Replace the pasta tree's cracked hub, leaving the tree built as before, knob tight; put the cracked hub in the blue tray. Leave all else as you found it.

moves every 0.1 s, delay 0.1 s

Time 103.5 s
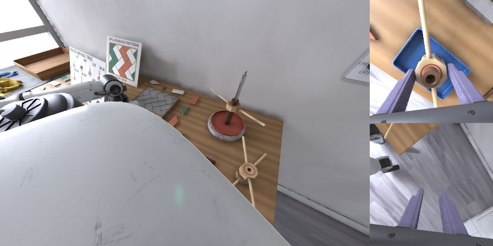C548 R615552246500600500596500527032e605507175 L436629347500600500596500528060e385550293 E553549

L500500500500500500460
L500500500500500500460
L500500500500500500490
L500500500500500500490
L500500500500500500490
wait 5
L500487500501501500500e500501497
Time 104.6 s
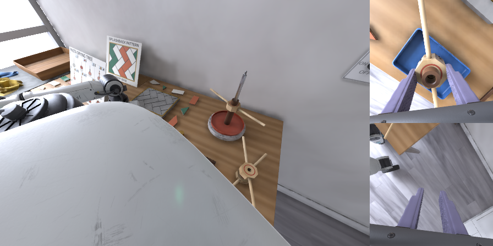C548 R615552246500600500596500527032e605507175 L436629347500600500596500528057e385550293 E553549

L501471500501503500500e500498498
L506457501500510500500e500495504
L512448502499518501500e503494516
L521446503499522501500e506486528
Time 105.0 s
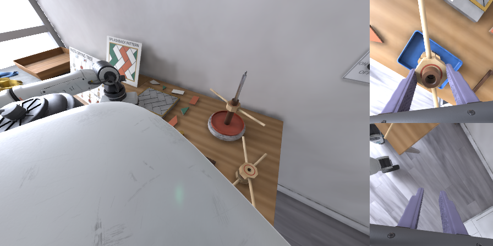C548 R615552246500600500596500527032e605507175 L438615347500600501598500517057e385550293 E553549

L530448504500523500500e508473534
L537452506500523500500e514468542
L542456506499524500500e520473547
L546460506499524500500e528486551
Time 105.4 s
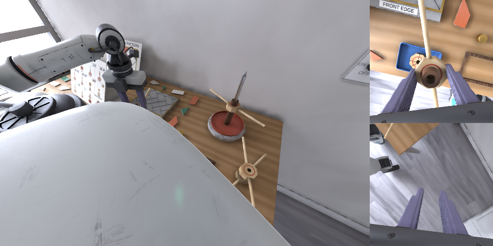C548 R615552246500600500596500527032e605507175 L452593350499600501598501482057e388540307 E553549

L549463507499523500500e535494553
L551466508500522499500e542497552
L552468508500523499500
L552470508500523500500
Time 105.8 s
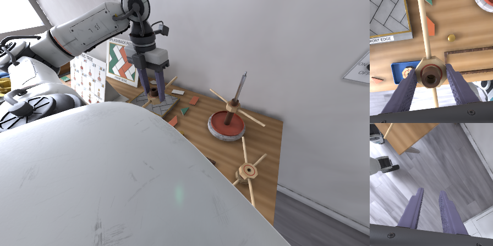C548 R615552246500600500596500527032e605507175 L473576353500600500586500449057e404536330 E553549

L553472508500522500500
L555474508500522499500e556486529
L556476508501523499500e552479521
L556477509501523499500e553475515
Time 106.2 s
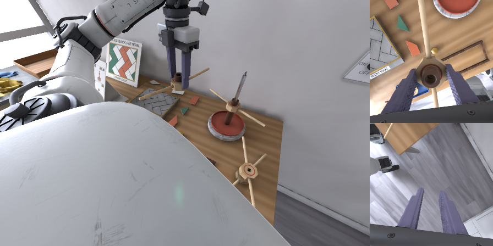C548 R615552246500600500596500527032e605507175 L497564357500600499563500423057e428531346 E553549

L557479509501523499500e550470508
L557482508500523500500e549464501
L557483509501522499500e549461495
L558485510501522499500e551469491
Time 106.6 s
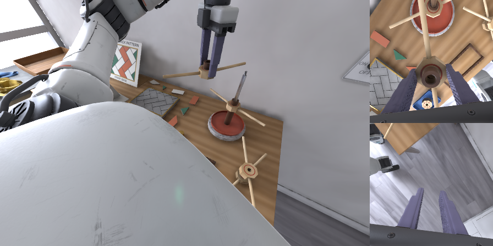C548 R615552246500600500596500527032e605507175 L522554360499600499532499405057e451517350 E553549

L559487511501522498500e556480489
L558492510501522499500e558488485
L554498509501521499500
L540505507501516499500
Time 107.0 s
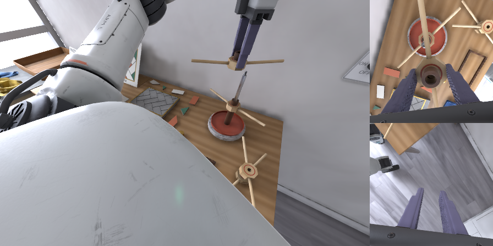C548 R615552246500600500596500527032e605507175 L548549364499600499499499400057e477506345 E553549

L524511506501511499500
L510508505
L503503502
hold
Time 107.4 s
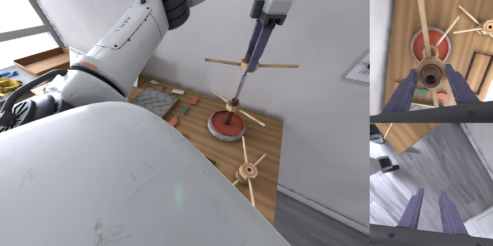C548 R615552246500600500596500527032e605507175 L557552366500600500485500401057e490507341 E553549

hold
hold
L499507501
L498513501
L498516501
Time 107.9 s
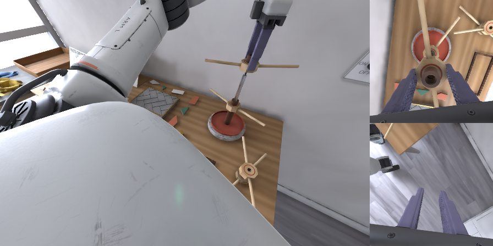C548 R615552246500600500596500527032e605507175 L557553366500600500485500401057e490508342 E553549

L499516501
L500518500
L500521500
L499528500
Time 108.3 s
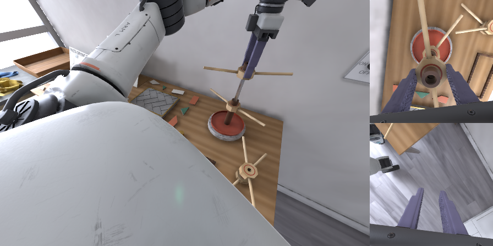C548 R615552246500600500596500527032e605507175 L557561367500600500485500401057e487511344 E553549

L500532500
L500535500
L499535500
L499533500
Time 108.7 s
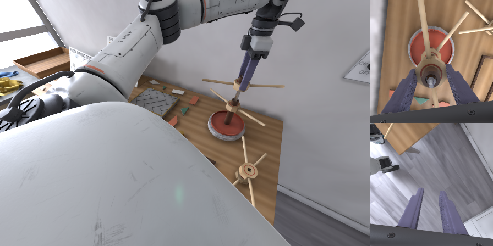C548 R615552246500600500596500527032e605507175 L557572367500600500485500401057e485517346 E553549

L499530500
L499523500500501500500
L499515500500501500515
L499507500
